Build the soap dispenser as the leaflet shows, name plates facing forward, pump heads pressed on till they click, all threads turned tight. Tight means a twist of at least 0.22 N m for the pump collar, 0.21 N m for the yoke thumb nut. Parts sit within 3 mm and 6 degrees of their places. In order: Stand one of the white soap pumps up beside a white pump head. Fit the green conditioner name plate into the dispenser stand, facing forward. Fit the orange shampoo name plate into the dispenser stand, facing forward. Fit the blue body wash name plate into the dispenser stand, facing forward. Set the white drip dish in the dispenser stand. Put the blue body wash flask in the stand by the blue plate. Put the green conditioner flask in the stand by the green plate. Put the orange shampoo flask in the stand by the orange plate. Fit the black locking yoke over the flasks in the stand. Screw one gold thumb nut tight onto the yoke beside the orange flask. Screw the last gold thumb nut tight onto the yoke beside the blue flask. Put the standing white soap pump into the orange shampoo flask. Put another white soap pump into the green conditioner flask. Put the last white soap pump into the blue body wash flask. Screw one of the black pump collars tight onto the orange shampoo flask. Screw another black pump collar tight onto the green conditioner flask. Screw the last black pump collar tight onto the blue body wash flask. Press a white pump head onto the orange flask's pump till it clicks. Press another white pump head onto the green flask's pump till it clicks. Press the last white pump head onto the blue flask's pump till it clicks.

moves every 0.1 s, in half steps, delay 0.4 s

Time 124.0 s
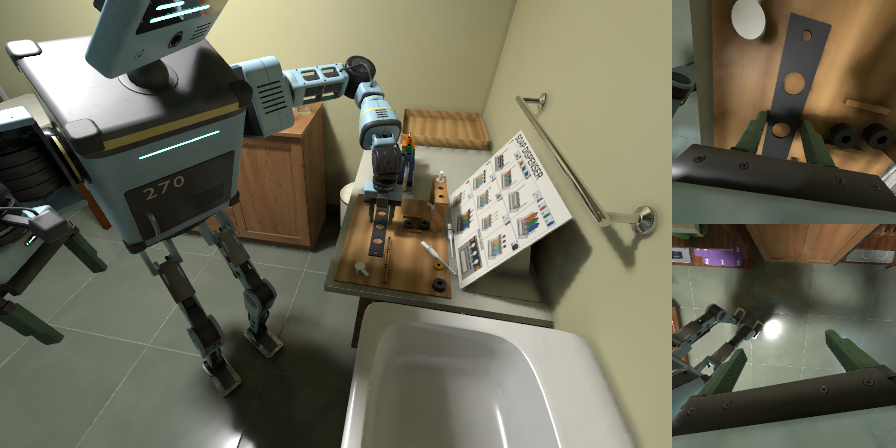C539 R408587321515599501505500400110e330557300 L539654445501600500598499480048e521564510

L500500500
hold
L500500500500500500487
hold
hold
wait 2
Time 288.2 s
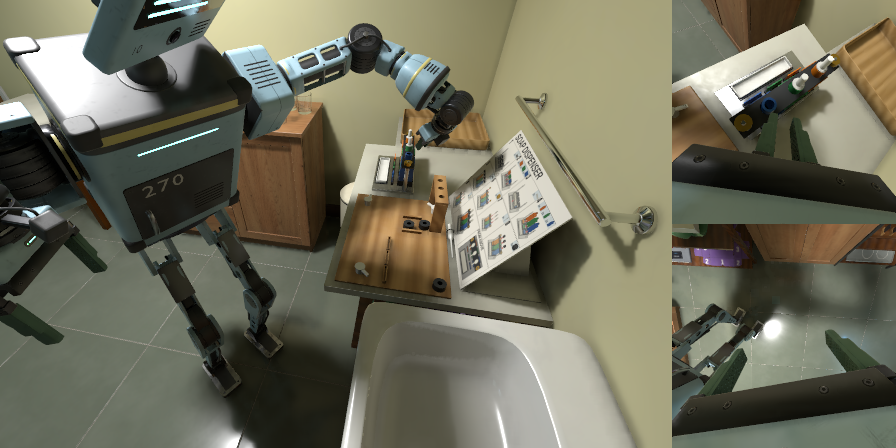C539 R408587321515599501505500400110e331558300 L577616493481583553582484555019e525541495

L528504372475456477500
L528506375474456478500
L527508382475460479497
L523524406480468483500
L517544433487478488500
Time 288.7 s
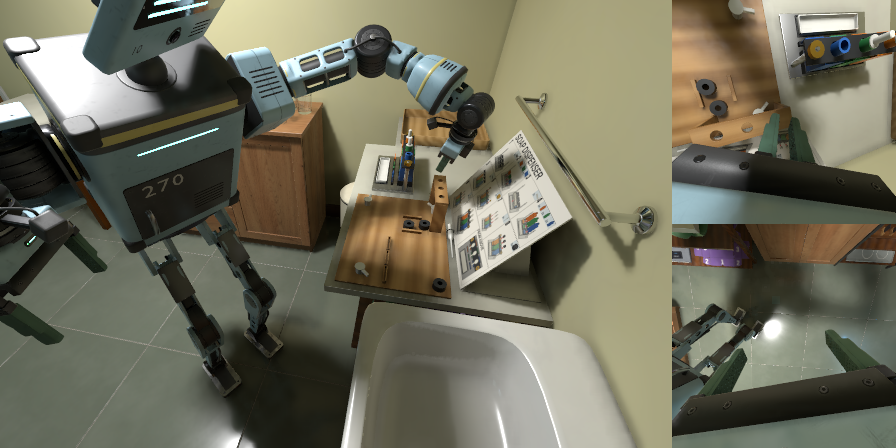C539 R408587321515599501505500400110e331558300 L585617458489595529549480585015e530541478

L509566467493488493500
L504580490
L501580501
L499570501
L499548501
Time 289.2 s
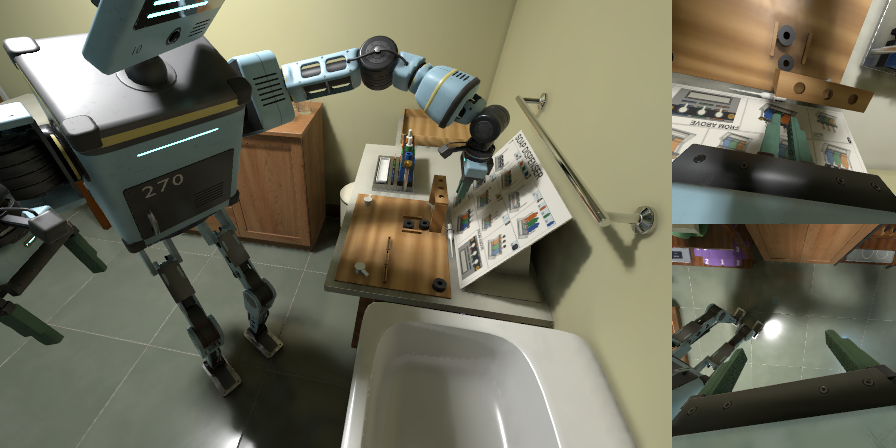C539 R408587321515599501505500400110e331558300 L591624432498599511519490598012e532547465

L500526500
L500508500
hold
hold
hold
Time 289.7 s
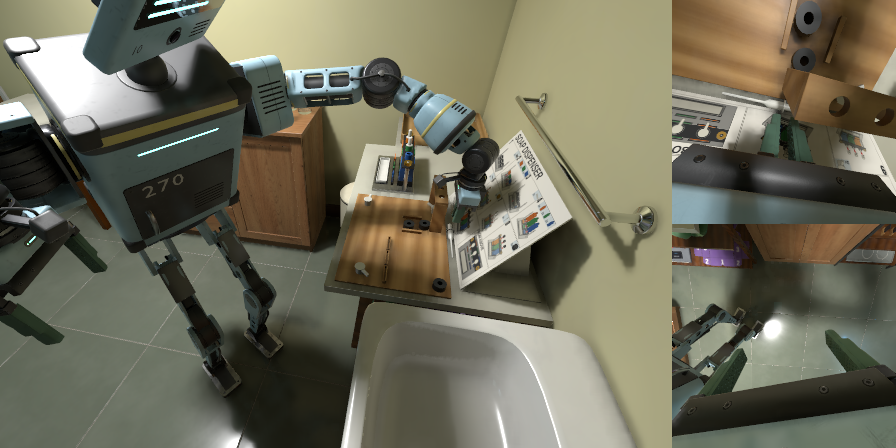C539 R408587321515599501505500400110e331558300 L592641432498599510518490598012e533556462

hold
L500502500
L500506500
L501508501
L500510503
L499510501
L499512501
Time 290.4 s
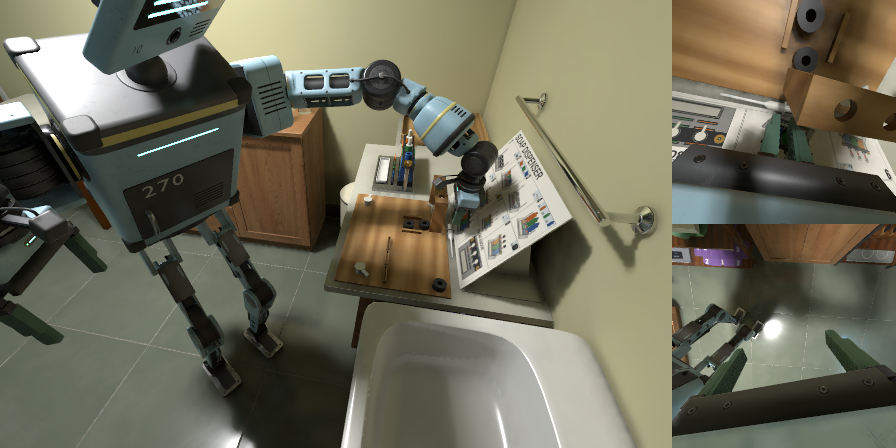C539 R408587321515599501505500400110e331558300 L592642432499599510518490598012e533556462

L499512501
L499510501
L500510503
L501512501
L500512500
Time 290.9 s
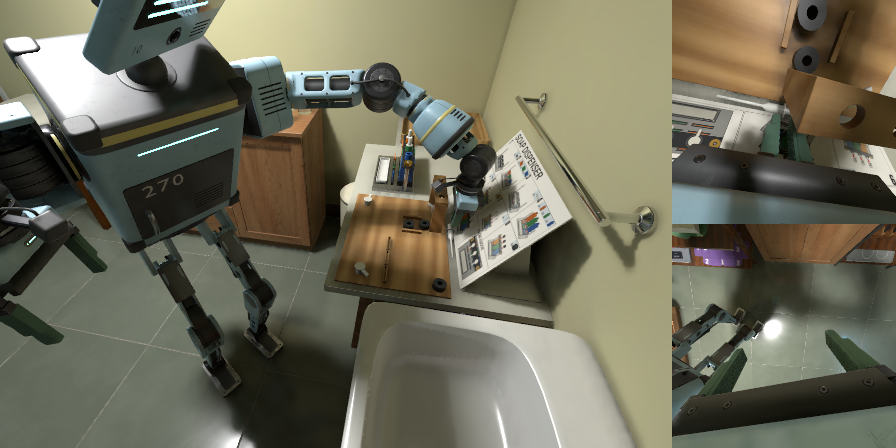C539 R408587321515599501505500400110e331558300 L592645432499599510518490598012e533558462

L499510501
L499510501
L499512501
L500510500
L501508501
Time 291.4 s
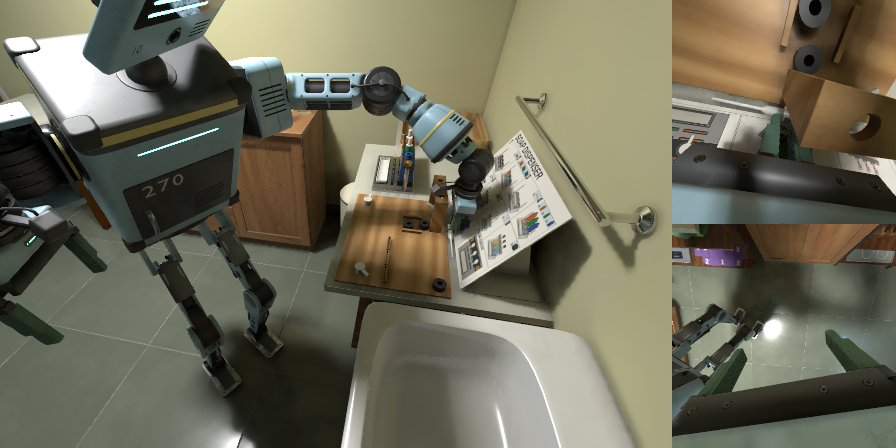C539 R408587321515599501505500400110e331558300 L592648433499599510518490598012e533560462

L501508501
L500506500
L499504499
L500504500
L500500500
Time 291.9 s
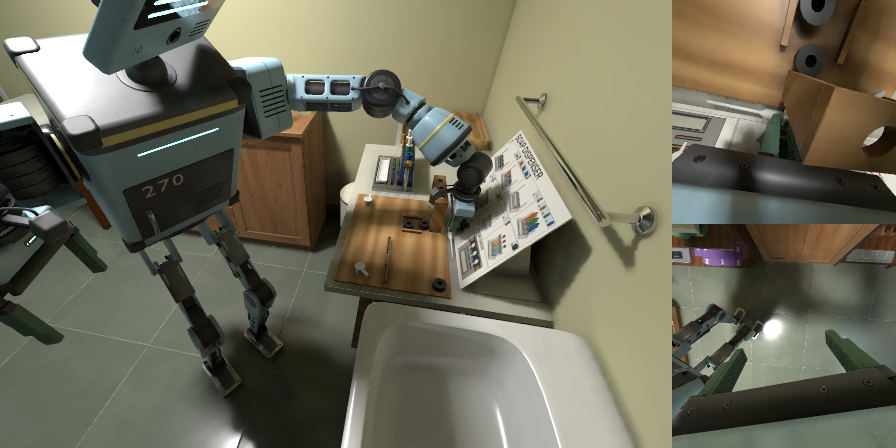C539 R408587321515599501505500400110e331558300 L592650433499599510518490598012e533562461

hold
hold
hold
hold
hold
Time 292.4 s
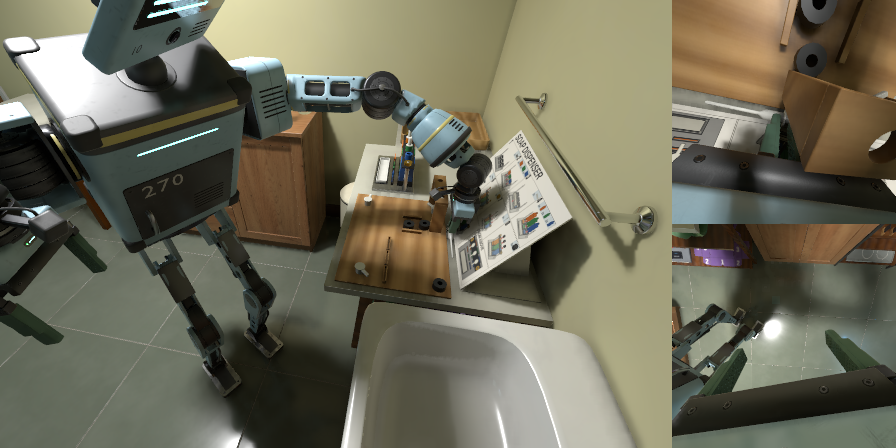C539 R408587321515599501505500400110e331558300 L592651433499599510519490598012e533562461

hold
hold
hold
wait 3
L500500500500500500488
hold
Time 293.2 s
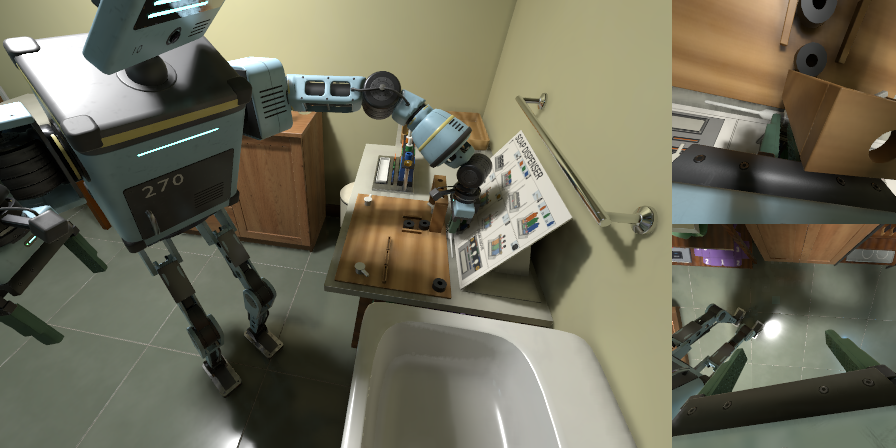C539 R408587321515599501505500400110e331558300 L592651433499599510518490598012e533562461

hold
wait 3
L499494499
L499488499
L500480494
L500476486
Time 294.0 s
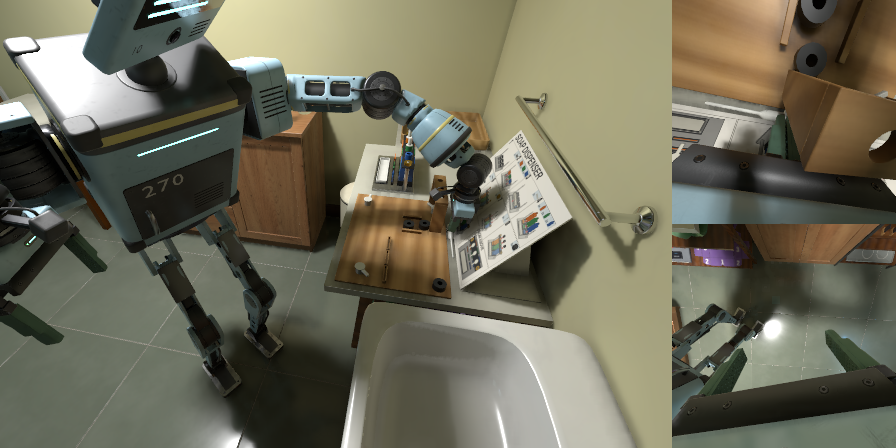C539 R408587321515599501505500400110e331558300 L592651433499599510518490598001e533562461

L494474469
L485474452
L475480443
L463486443500498500500
L452492454500492500500
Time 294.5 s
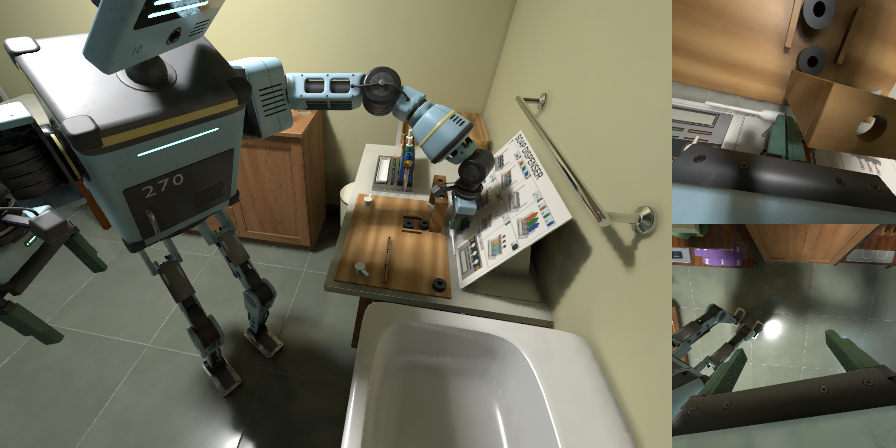C539 R408587321515599501505500400110e331558300 L591646429499600510518490598001e533558460

L448496470500484500500
L446500484499474501500
L445502497499466501500
L444504504500464500500
L442504506500466500500
